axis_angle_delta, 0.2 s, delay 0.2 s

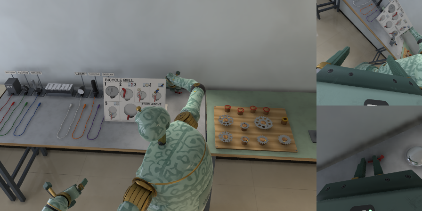R 405 -779 31, 9 -51 -86, -99 -17 0, 20. L 361 323 311, 37 -72 -59, -64 -66 40, 110. Base. Camera -360 741 1433, 38 -63 -67, -88 -48 -5

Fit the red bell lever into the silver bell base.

right position: 0.0 -0.1 -0.6
left position: 0.0 0.0 0.0
base: 0.0 0.0 0.0
